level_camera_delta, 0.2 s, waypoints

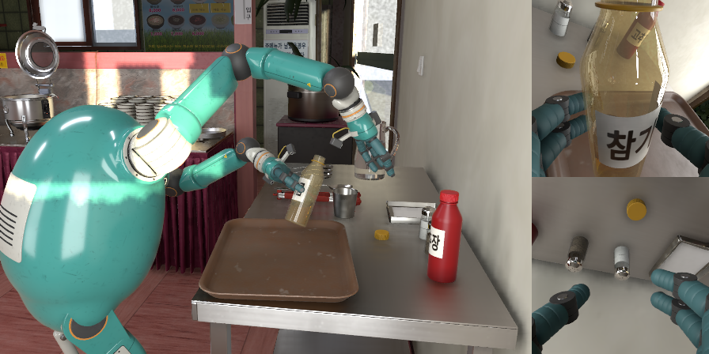R 283 283 1154, 50 86 8, -19 2 98, 55, tips 0 -37 145, 12 35 147, -12 36 147. L 102 367 1230, 66 34 -67, -49 -48 -73, 52, tips 0 35 145, 12 -33 146, -12 -34 146. Camera 480, 0 26 97, 100 0 0

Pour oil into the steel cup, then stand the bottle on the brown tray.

R500500500500500500501t500500500i500501500m500501500 L485501487510505488485t500473492i500523494m500523494
